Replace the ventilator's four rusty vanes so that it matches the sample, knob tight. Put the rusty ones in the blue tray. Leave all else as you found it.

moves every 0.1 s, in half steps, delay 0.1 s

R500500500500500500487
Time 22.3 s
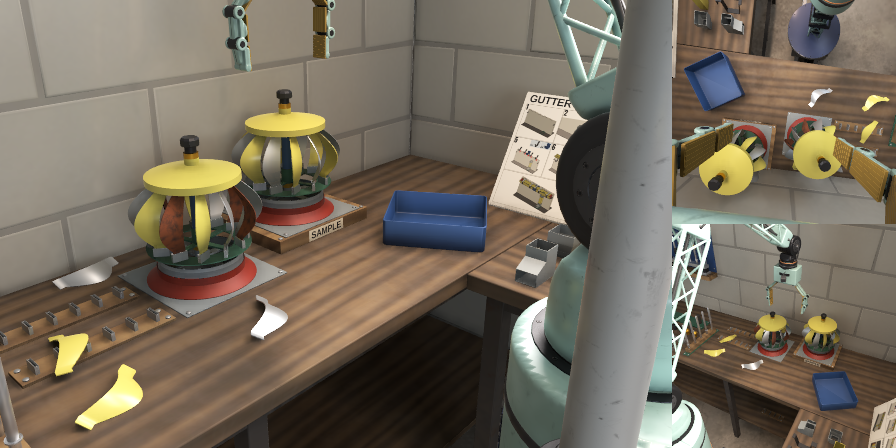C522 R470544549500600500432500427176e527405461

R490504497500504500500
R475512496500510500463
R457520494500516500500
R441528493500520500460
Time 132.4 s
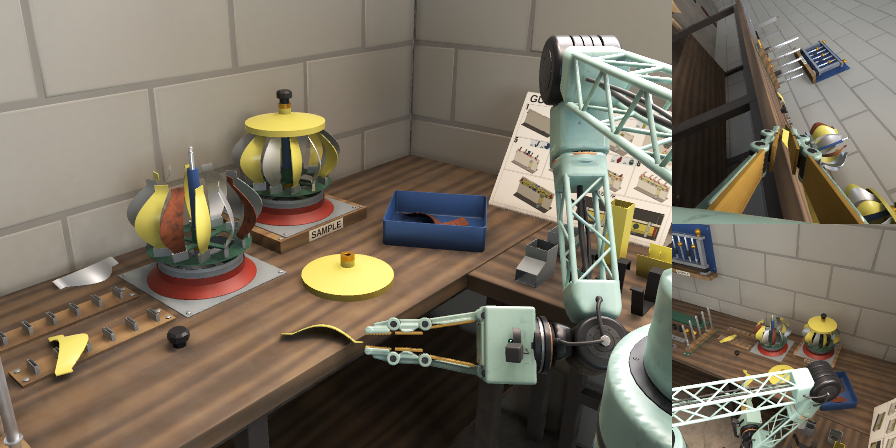C522 R510643477400502508503414551018e600546539

R476502500
hold
hold
hold
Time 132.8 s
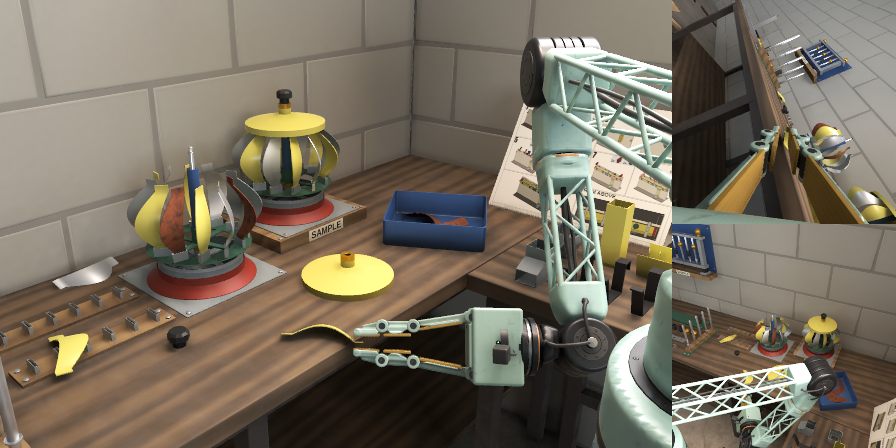C522 R507644477400502508502414551018e592547540

hold
R500500500500500500482
hold
hold
hold
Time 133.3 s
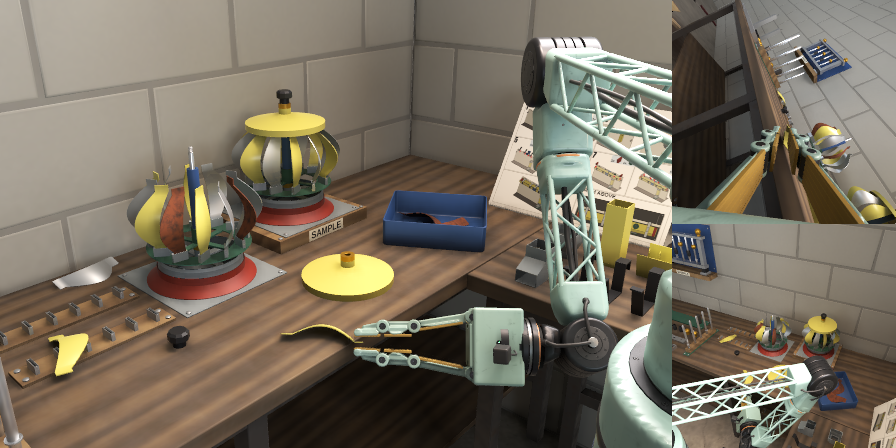C522 R507644477400502509502414551012e592547540

hold
hold
hold
hold
R500482503
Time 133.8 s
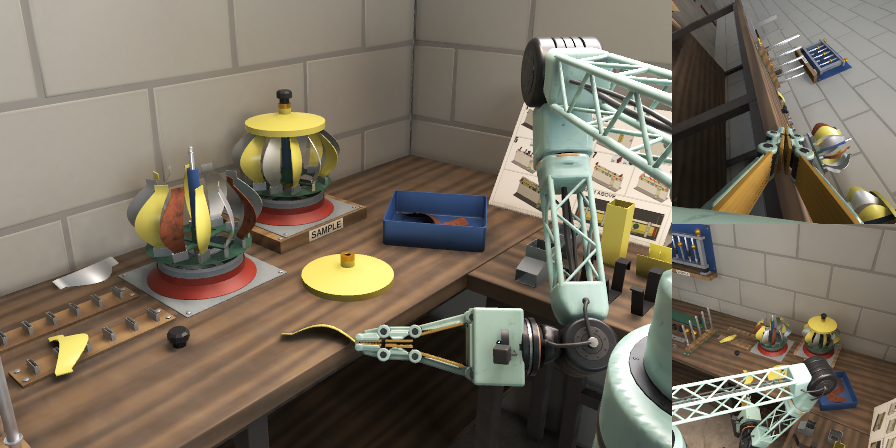C522 R507644477400502509502414551000e592547540

R500464507499500498500
R501452529496504491500
R504450554492506486500
R503450567490508482500
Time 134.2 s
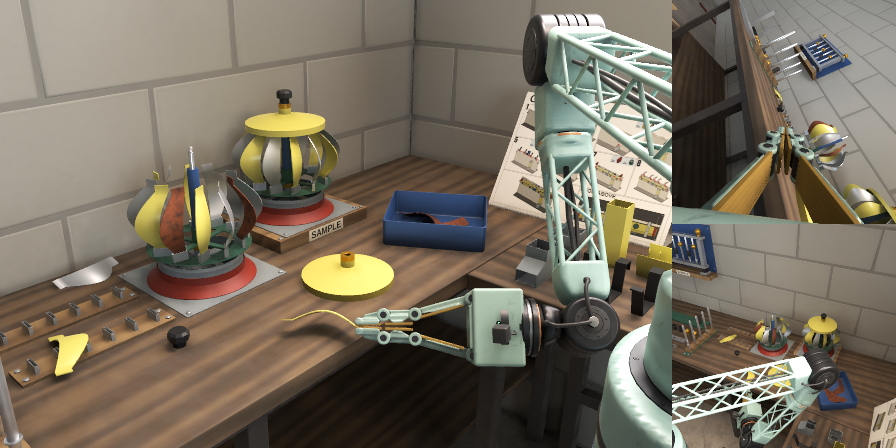C522 R507637481401507511500415553000e592537539

R505454570489510481500
R504456568491512480500
R504458568491512480500
R500458566491510480500
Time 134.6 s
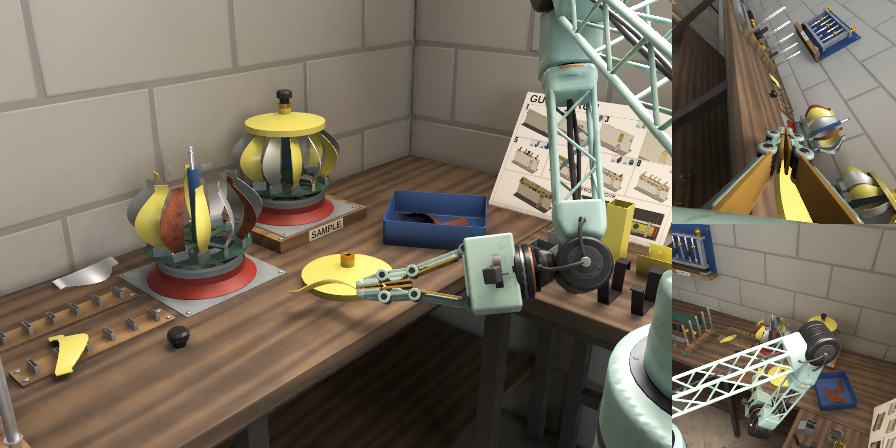C522 R508627496403521515492420560000e590506535

R499458564491510480500
R497456566489512478500
R494454565489512478500
R492454565491512477500
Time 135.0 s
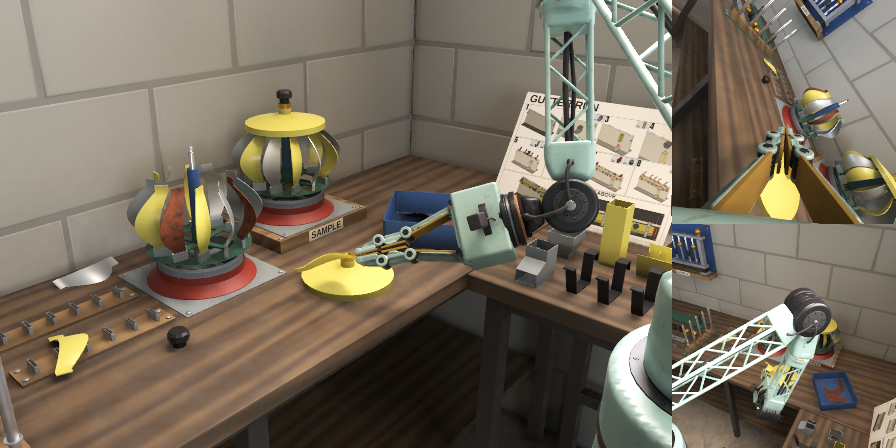C522 R508618509408536519485427567000e585477524

R489454564491512477500
R489454564490514475500
R485452562489514474500
R479448564489514474500
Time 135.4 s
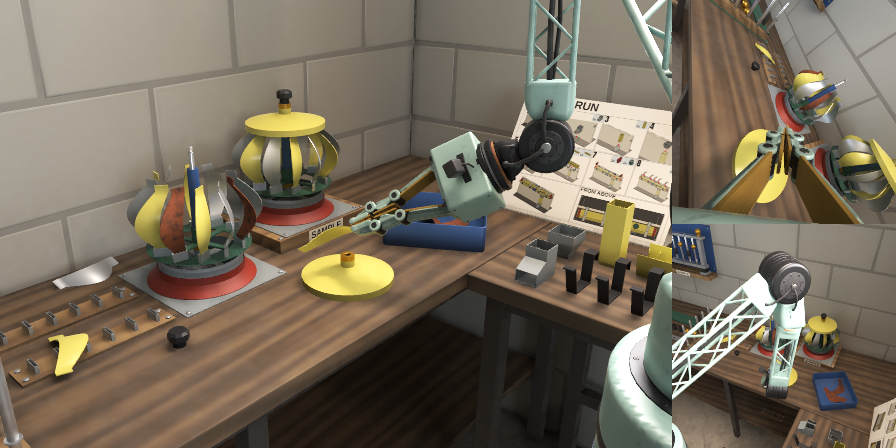C522 R506609523417551521479436574000e577450508

R473446566488514472500
R467444565487514470500
R462442561487514470500
R460446555490514472500
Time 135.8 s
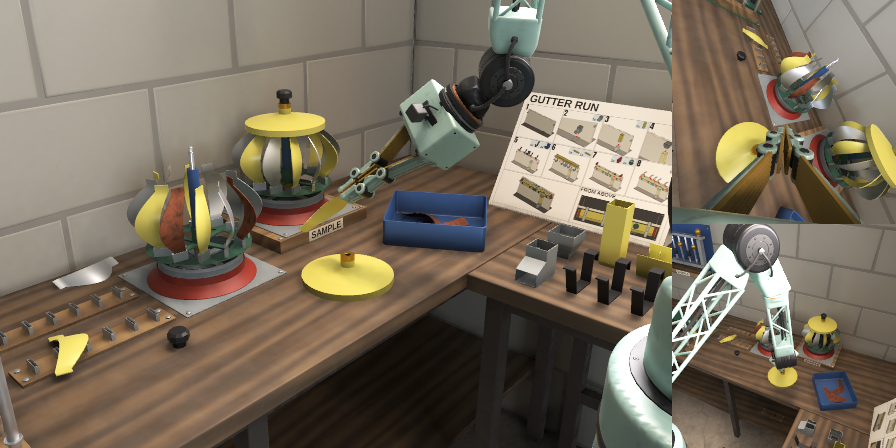C522 R500597536430568521475449582000e568429487

R461452545493512476500
R462458536493510480500
R467464530493510483500
R468468527494508485500
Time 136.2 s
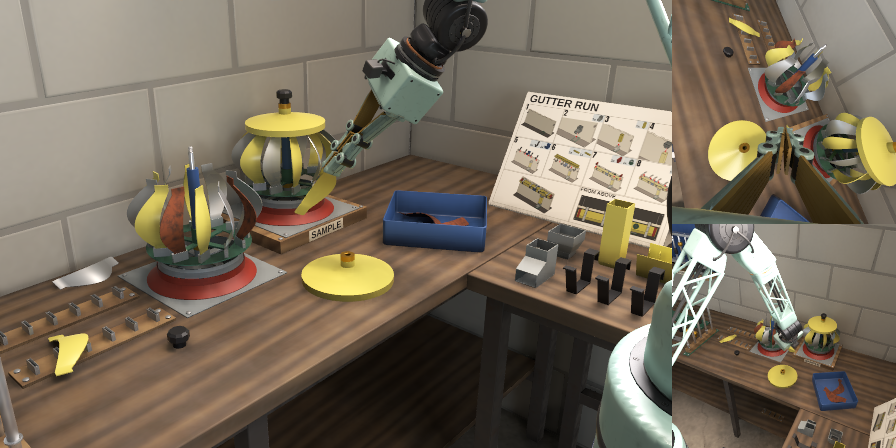C522 R492588545444580520474459588000e559418473

R468470525495508486500
R469472522495506486500
R468474517495506489500
R468474517495506489500
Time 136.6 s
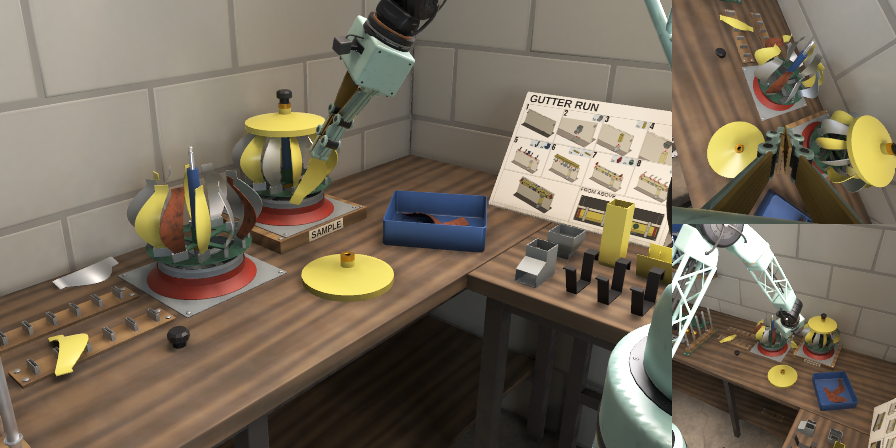C522 R486582550453586518474467590000e554416467

R468474517495508489500
R465472517495508489500
R461470518495506486500
R454468518494506485500
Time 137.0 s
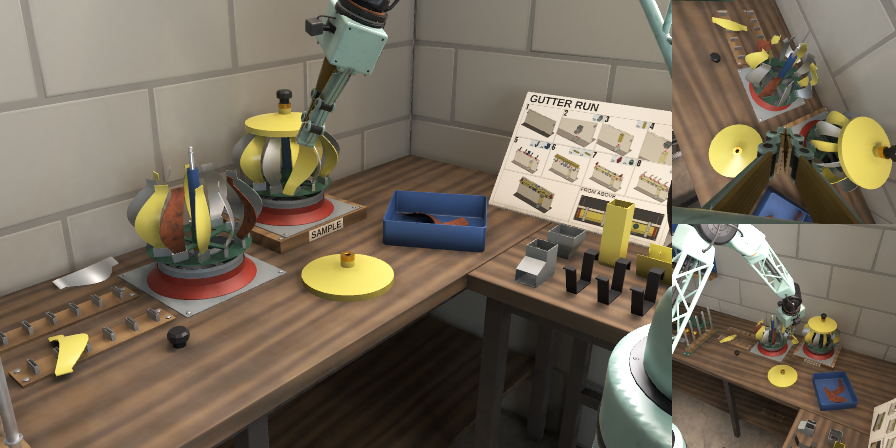C522 R479576553461591516476473593000e549416464

R447464518492508481500
R438460519489512481500
R426454523488512476500
R420456525487512475500
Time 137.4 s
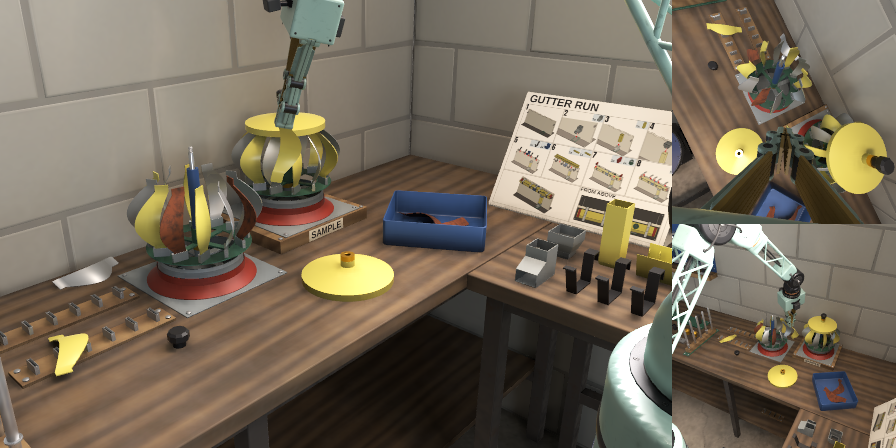C522 R468568557475596511479484596000e540419464

R416462523489512474500
R418480519489512478500
R422500511492510481500
R434532500494508487500
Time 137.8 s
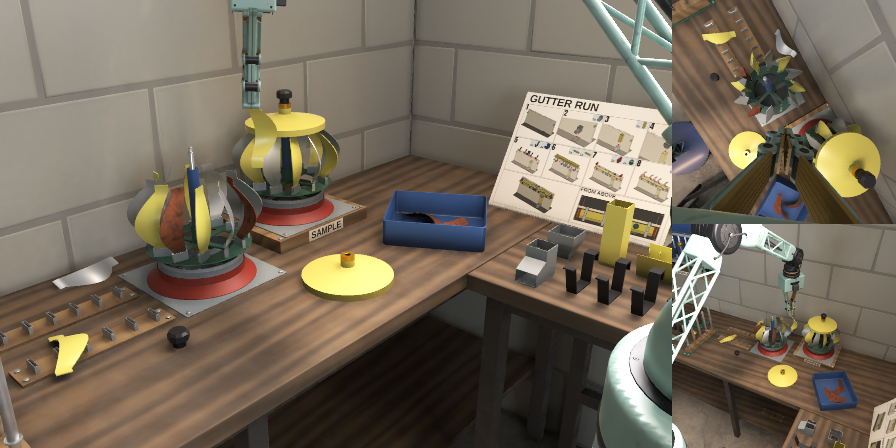C522 R451561562494600503485496599000e523431470

R445560485497504492500
R456582472499502498500
R463592465
R474586470500500503500
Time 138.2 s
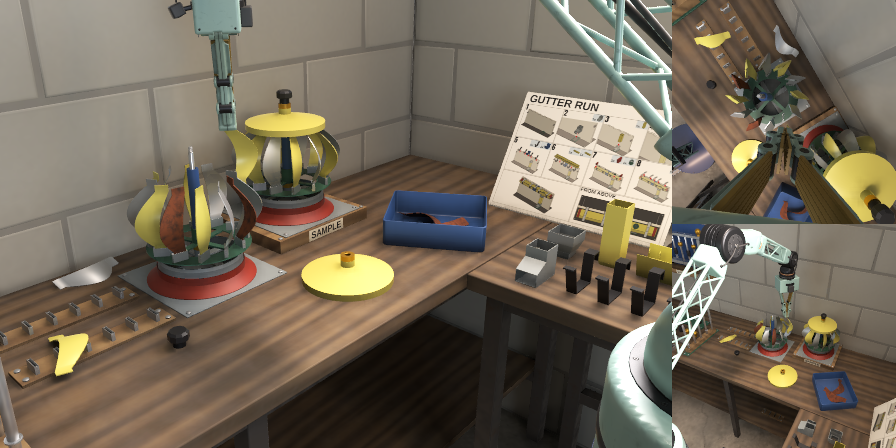C522 R440573558501600500488500599000e510443474

R483564480
R494538492
R499516498
hold
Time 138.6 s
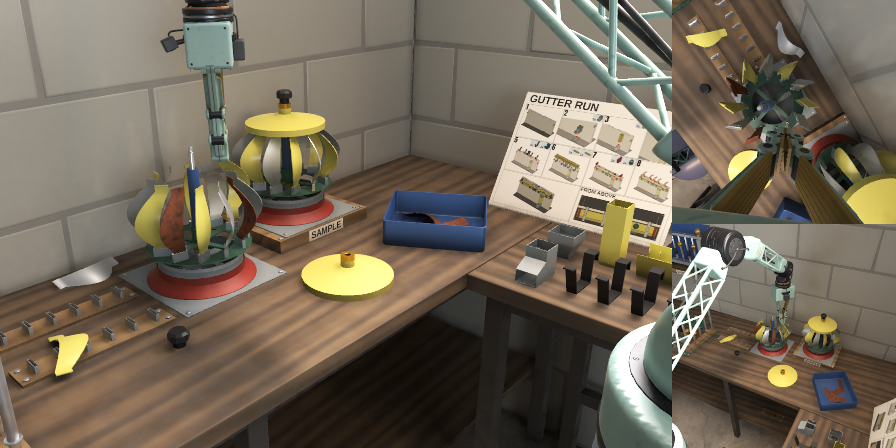C522 R437585555500600500488500599000e506447475

hold
hold
R500506500
R500512500500498500500
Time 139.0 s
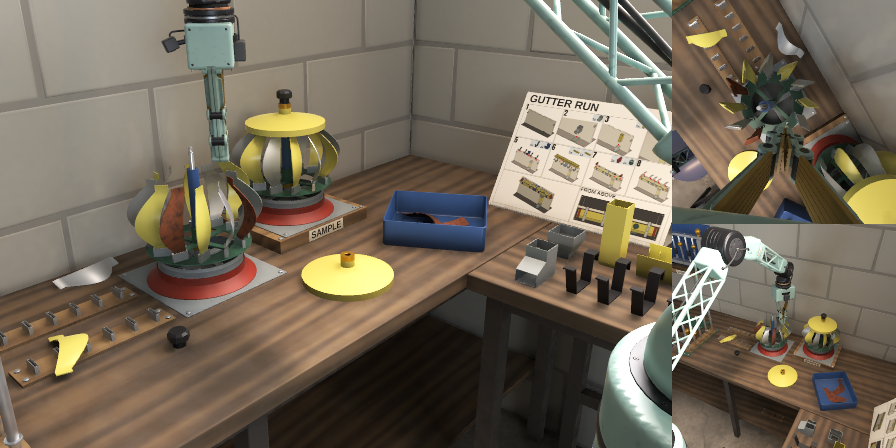C522 R437585555500600500488500599000e506447475

R500516500
R500512500
R500506500
hold
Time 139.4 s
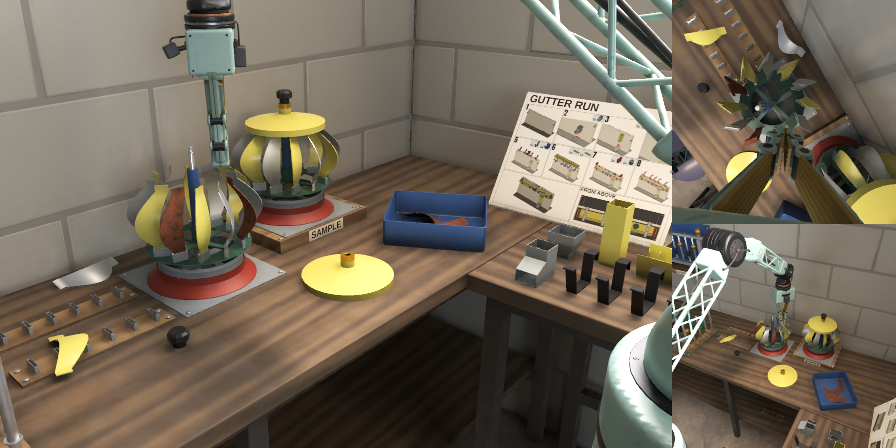C522 R437588555500600500487500599000e505448475

hold
R500500500
R500502500
R500506503499500498500
R499512506496500498500
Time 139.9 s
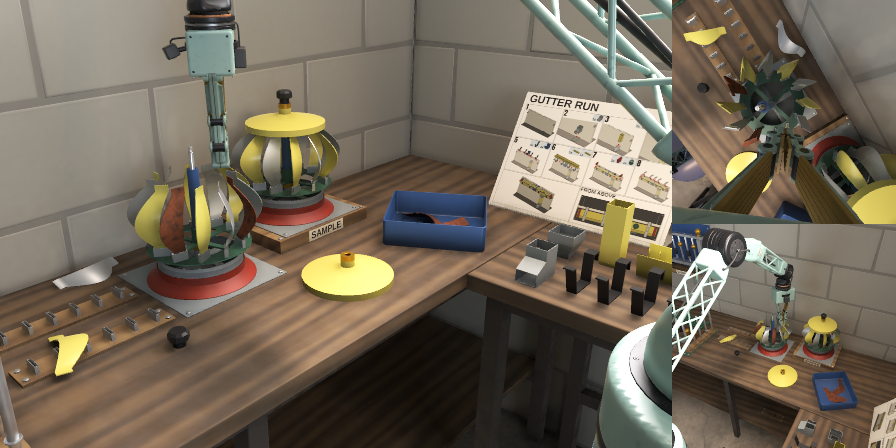C522 R437588555500600500487500599000e505448475

R497514507494500499500
R499514506494500499500
R500508503
R500504500500500500510
